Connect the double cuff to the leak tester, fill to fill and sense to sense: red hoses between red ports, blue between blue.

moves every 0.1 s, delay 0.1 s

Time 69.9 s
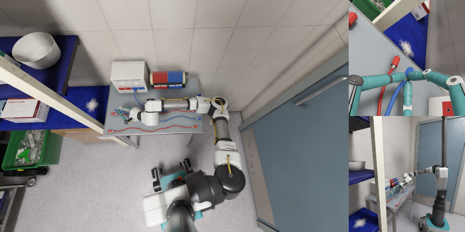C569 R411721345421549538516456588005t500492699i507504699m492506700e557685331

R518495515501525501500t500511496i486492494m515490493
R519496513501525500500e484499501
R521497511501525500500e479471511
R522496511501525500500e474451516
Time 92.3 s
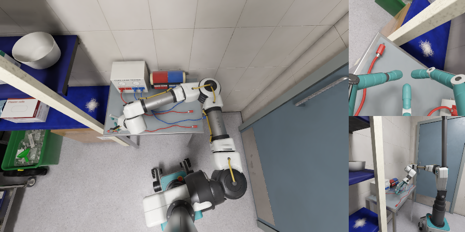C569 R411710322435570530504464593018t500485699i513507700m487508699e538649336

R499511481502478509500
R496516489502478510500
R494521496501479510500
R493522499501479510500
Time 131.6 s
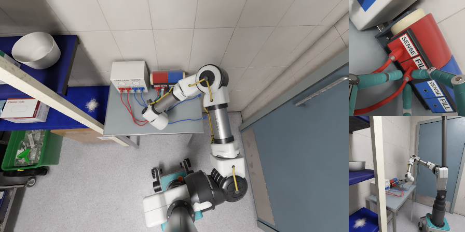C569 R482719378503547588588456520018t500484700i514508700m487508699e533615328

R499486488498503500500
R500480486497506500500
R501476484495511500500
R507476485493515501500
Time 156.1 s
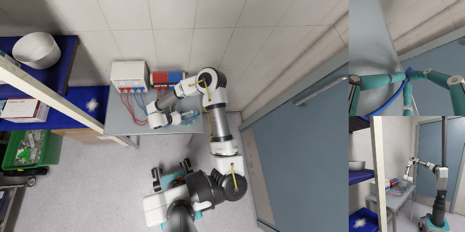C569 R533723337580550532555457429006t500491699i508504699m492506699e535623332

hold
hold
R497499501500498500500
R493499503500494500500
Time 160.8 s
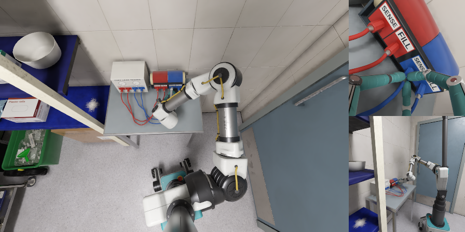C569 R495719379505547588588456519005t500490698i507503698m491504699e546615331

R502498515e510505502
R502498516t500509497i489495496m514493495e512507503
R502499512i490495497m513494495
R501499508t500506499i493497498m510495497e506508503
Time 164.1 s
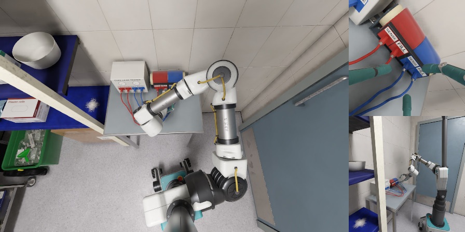C569 R486700358518555582590458509059t500464700i531518700m469518700e540607326

hold
hold
hold
hold
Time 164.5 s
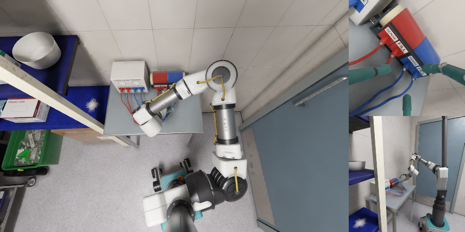C569 R486700358518555582590458508059t500464700i531518700m469518700e539607326

hold
hold
hold
hold
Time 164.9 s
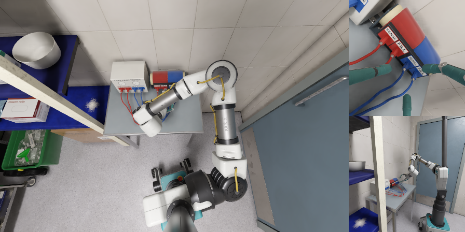C569 R486700358518555582590458508059t500464700i531518700m469518700e539607326

hold
hold
hold
hold
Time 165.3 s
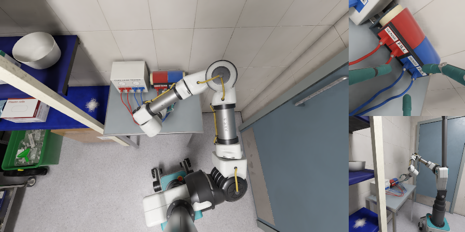C569 R486700358518555582590458508059t500464700i531518700m469518700e539607326

done
